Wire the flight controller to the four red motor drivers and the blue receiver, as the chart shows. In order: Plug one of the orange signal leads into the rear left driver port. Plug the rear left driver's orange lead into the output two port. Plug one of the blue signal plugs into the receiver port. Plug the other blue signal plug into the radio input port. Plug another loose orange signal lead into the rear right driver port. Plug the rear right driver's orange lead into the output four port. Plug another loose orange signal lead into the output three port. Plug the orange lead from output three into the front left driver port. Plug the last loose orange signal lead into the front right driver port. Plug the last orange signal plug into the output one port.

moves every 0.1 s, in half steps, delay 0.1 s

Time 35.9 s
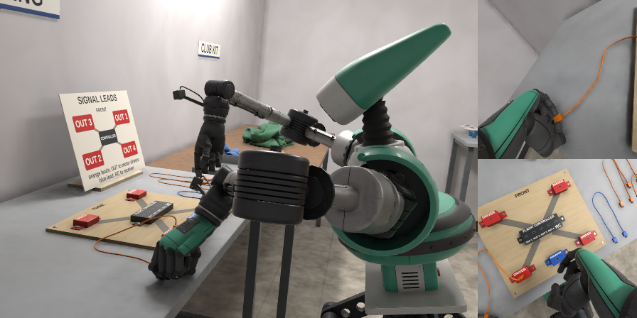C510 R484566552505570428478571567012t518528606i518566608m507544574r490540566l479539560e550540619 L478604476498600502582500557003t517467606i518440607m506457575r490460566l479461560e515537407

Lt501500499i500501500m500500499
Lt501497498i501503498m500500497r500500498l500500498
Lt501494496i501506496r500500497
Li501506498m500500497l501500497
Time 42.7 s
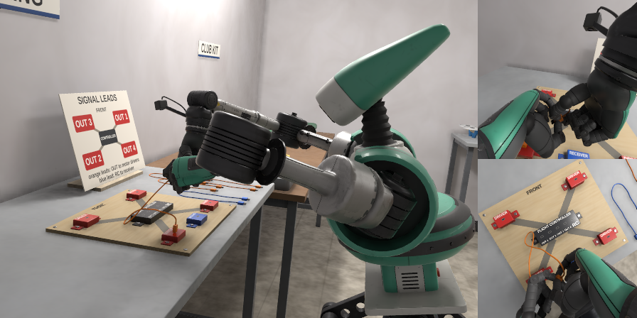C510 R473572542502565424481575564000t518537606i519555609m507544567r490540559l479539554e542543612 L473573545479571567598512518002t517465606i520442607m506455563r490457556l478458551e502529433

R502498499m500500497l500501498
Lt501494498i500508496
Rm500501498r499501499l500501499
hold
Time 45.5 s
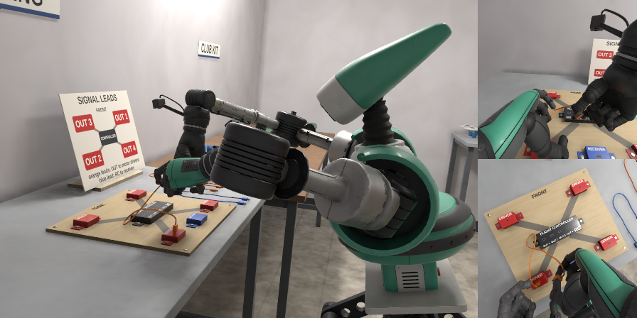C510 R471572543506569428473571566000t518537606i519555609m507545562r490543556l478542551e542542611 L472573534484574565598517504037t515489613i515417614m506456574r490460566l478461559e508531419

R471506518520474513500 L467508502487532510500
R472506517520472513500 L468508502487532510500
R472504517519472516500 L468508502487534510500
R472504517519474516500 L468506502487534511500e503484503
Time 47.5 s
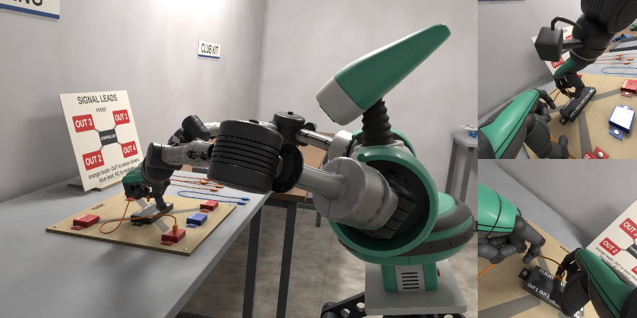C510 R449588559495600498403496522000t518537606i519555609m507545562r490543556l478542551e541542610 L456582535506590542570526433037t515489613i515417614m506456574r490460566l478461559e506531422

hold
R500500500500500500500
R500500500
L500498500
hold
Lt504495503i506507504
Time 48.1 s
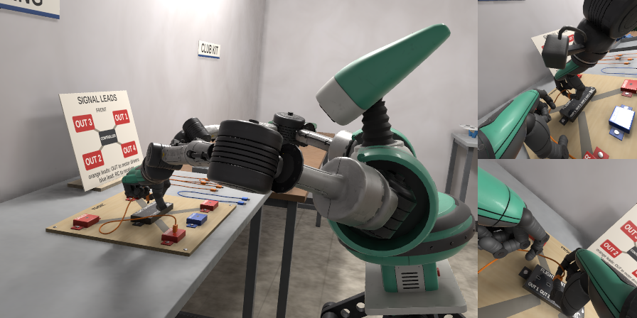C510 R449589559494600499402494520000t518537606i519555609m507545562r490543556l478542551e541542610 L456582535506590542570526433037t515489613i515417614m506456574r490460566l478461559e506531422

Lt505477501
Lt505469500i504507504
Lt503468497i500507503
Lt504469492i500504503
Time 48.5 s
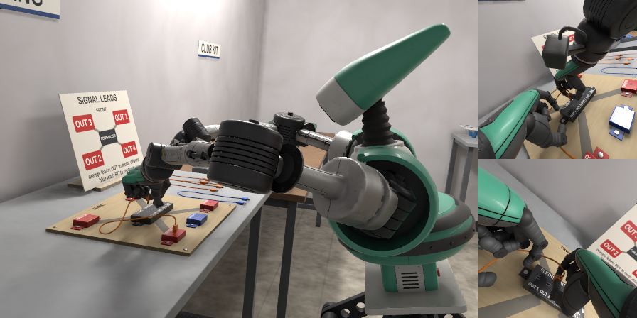C510 R449589558494600499402495520000t518537606i519555609m507545562r490543556l478542551e541542610 L456582535506590542570526433009t520465615i521424619m506456574r490460566l478461559e506531422

Lt503469488i500500502
Lt503471484i500496502
Lt503477483i500495502
Lt503484483i500496502
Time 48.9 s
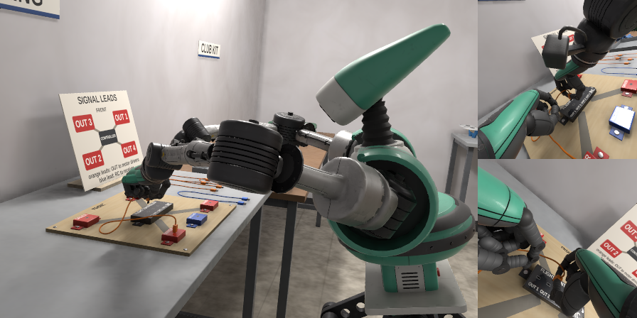C510 R449589558494600499402495520000t518537606i519555609m507545562r490543556l478542551e541542610 L456582535506590542570526433000t523429602i520424622m506456574r490460566l478461559e506531422

Li500497502
Li500497502
Li500498502
Lt501494492i500498502
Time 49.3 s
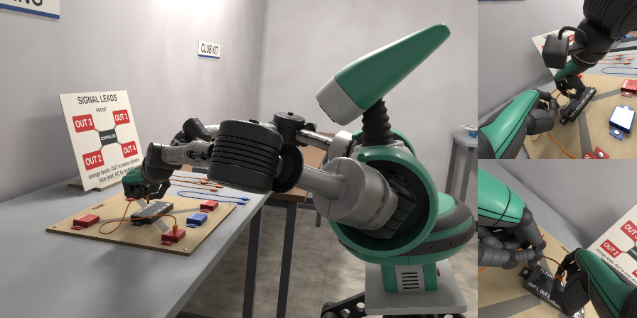C510 R449589558494600499402495520000t518537606i519555609m507545562r490543556l478542551e541542610 L456582535506590542570526433000t525421595i520415625m506456574r490460566l479461559e506531422

R502502499t503521486i505478482 L501500502i500498501
R502508499 L504504509i500497501
R503514501 L507510519498500501500i500497501
R501520504501502502500 L511516528i500497501
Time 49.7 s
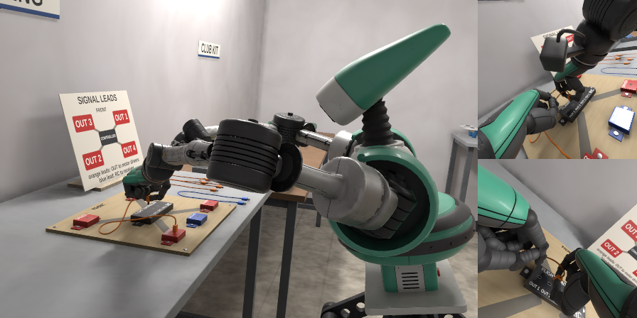C510 R449590558494600499402495520000t518537606i519555609m507545562r490543556l478542551e541543610 L456583536506591542570526433000t526420593i521407626m506456574r490460566l479461559e506530423

R501522502 L513516533i500497500
R502518499 L513518533i500496499e492486529
R502512499 L512518530500498500500i500496499
R502510499 L510518524i500498500
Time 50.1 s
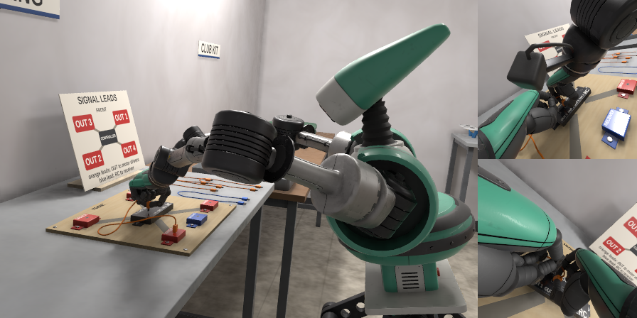C510 R450594559493600499402494521000t518537606i519555609m507545562r490543556l478542551e541544611 L459587543506591541570526433000t526419592i521400625m506456574r490460566l479461559e504528429

R502508499 L507520519t500498496
R501508497 L503518514i500499500
L501516508i500498499
L501516504i500498499
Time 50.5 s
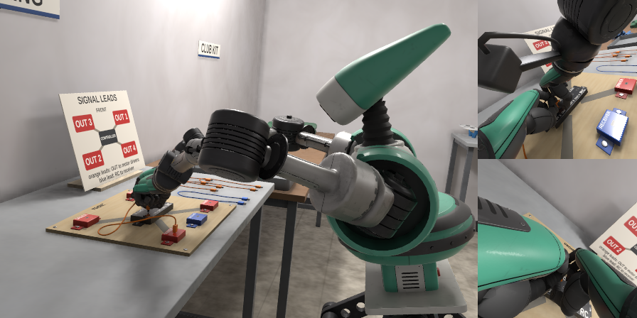C510 R450595559493600499403493521000t518537606i519555609m507545562r490543556l478542551e541545611 L460591547506591541570526434000t526418591i521396625m506456574r490460566l479461559e502529433

L503520501
Rt503523484i505477482 L504522499i500503502
L504526499497500499500
L504530499i499508503
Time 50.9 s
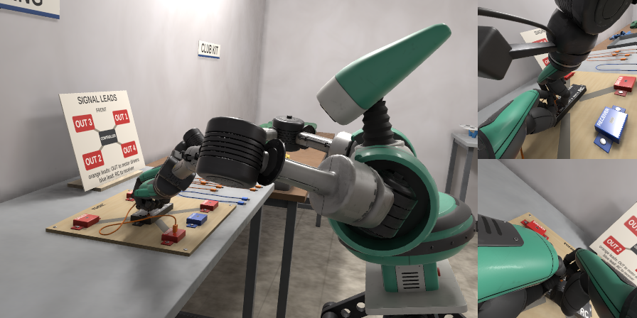C510 R450595559493600499403493522000t517537606i519555609m507545563r490543556l478542551e541545611 L461593547505590543570527434000t526417589i522389622m506456574r490460566l479461559e501531433

L504532500i498508503e495508509
L504532500i496508503
L504532500i495509503
Ri506475480
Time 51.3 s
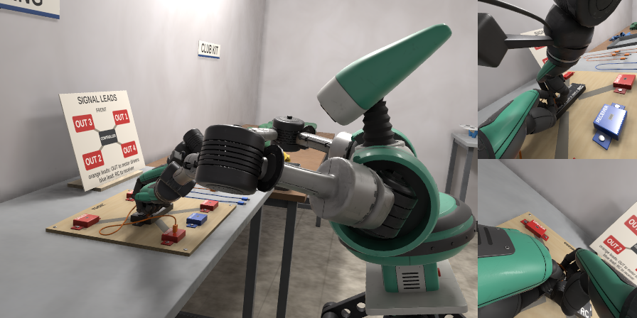C510 R450595559493600499403494522000t517538606i519556609m507545563r490543556l478542551e541545611 L461595547504590544569530434000t526417589i524385620m506456574r490460566l479461559e501534432

hold
hold
R502502493 L502526499
R501502491 L503530497
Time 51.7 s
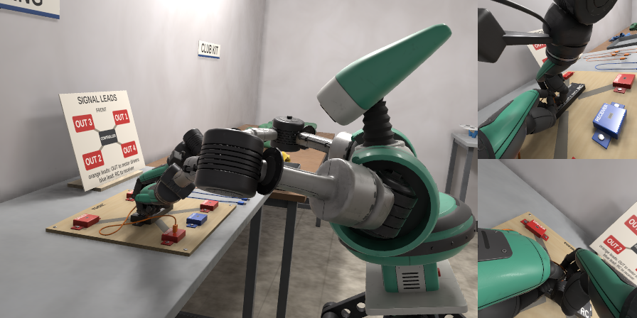C510 R450595559493600499403494522000t517538606i518556610m507545563r490543556l478542551e541545611 L461596547503589545569530434000t526417588i524383619m506456574r490460566l479461559e501535432

L503532497
R501500491 L503534497
R501500491
hold
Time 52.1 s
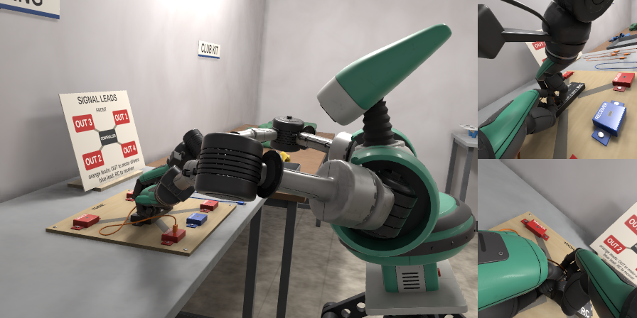C510 R450596559493600499403494522000t517538606i518556610m507545563r490543556l478542551e541545611 L461597546503589545569531434000t526416588i524381618m506456574r490460566l479461559e501537431

hold
L503532497
R500498489 L503536497
R499498487 L503538497
L503538497
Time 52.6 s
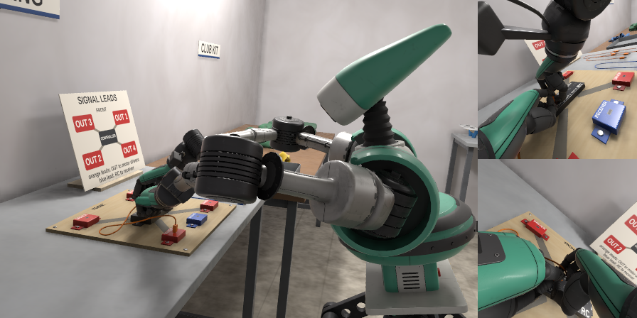C510 R450596559493600500403494522000t517538606i518556610m507545563r490543556l478542551e541545610 L461597546503589545569531434000t526416588i525380617m506456574r490460566l479461559e501538430

hold
hold
hold
R497502499500500500500
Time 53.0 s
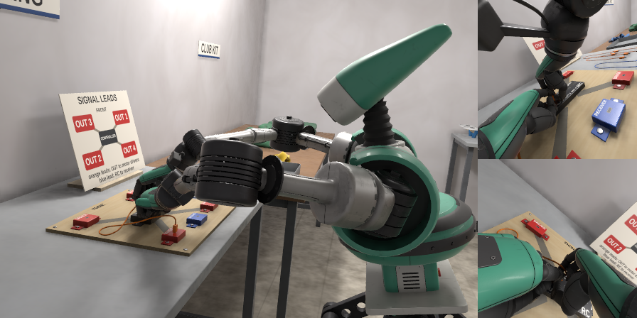C510 R450596559494600500403494522000t517538606i518556610m507545563r490543556l478542551e540545610 L462598546502589546568532435000t526416588i525378617m506456574r490460566l479461559e501539430

hold
R497502499
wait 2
R496502501500500500500
hold
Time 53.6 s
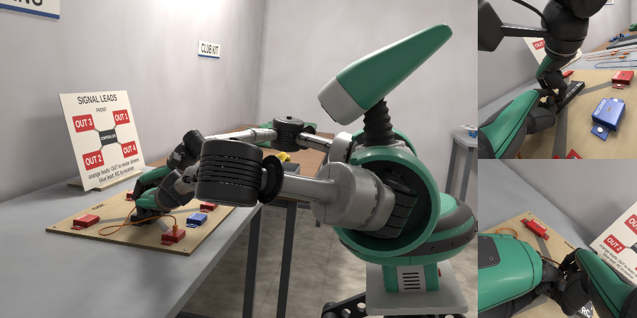C510 R450596559494600500403494523000t517538606i518556610m507545562r490543556l478542551e540545610 L462598546502589546568532434000t526416588i525378616m506456574r490460566l479461559e501539430

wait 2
Rt503516490i504482488 L503536501
Rt501504498i501495498 L503538501
Rt500499500i500501500
Rt500498500
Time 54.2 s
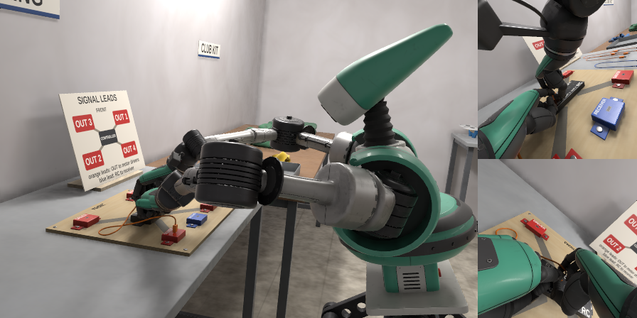C510 R450596559493600500403494523000t517538606i518556610m507545562r490543556l478542551e540545610 L462598546502589546568532435000t526416588i525377616m506456574r490460566l479461559e501540430

Rt500497500i500502500 L501528502
R496502501t500497500i500502500 L500518500
R499494496500498500500t500493501i499507498m500499503r500499502l500499501 L500504500
R502482493500496500500t500492501i499509497m500499507r500497503l501498505 L500492500e504448522
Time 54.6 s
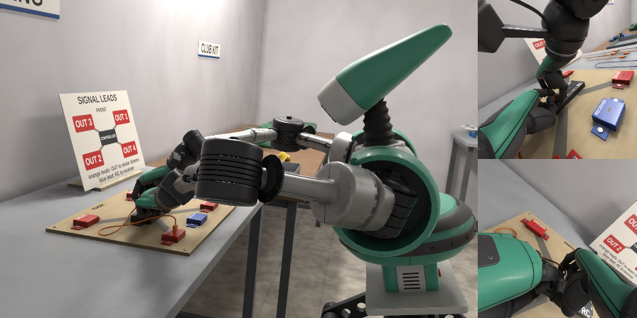C510 R450596559493600500403494523003t517534606i518559611m507545563r490543556l478542551e540545610 L462598545503589545569531434000t526416588i525379617m506456574r490460566l479461559e501539430

R504466505t500494501i499506498m500499509r500499505l500499503 L499480498
R507458517t501498499r500499503l501498505 L500474496i496510504
R507458523m500500505r500501504l501499504 L500466494i497505502
R508468520r500500504 L499460487e512478491
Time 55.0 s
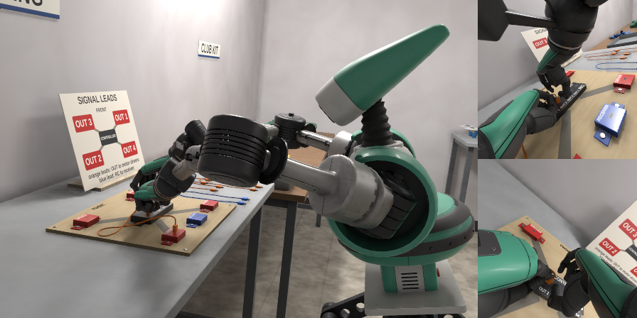C510 R451589560493600500402493521012t517528607i517566608m507543572r490541561l478540556e542543612 L461593545505591542570527434000t526417588i519393623m506456574r490460566l479461559e502530432

R506482515i500499500l500500502 L493460472e512498471
Rr500500502 L488462459
Rr500500502l500500501 L485470461
L486480469
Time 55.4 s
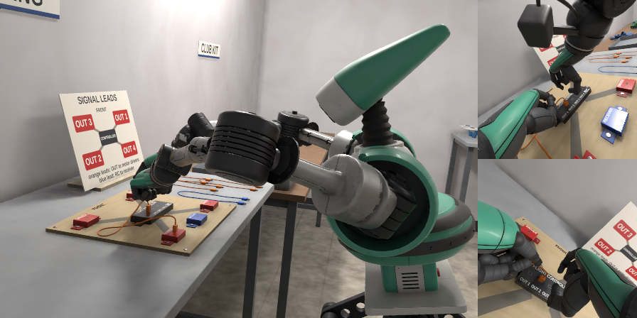C510 R451585563493600500402494521012t518528606i517566608m507543574r490541564l478539559e544541613 L459584538505591541570526434000t526417589i518391623m506456574r490460566l479461559e505528426

R500500500r500499501 L491490482
hold
hold
hold
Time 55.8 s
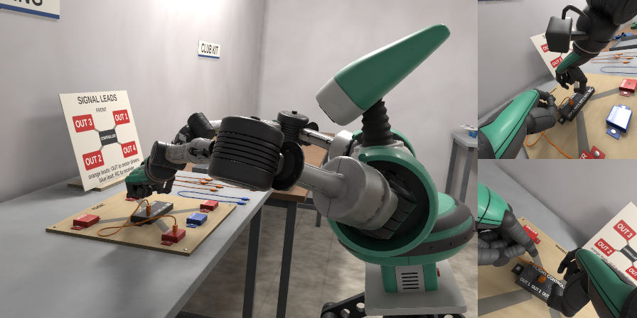C510 R451585563493600500402494521011t518528606i517566608m507543574r490540566l479539559e544541613 L458582535506591541570526433000t526417589i518391623m506456574r490460566l479461559e507530423

hold
hold
R500502500
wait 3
R509500507500506500500t500498500i500502499 L502496499500496496500t496526514i497514502
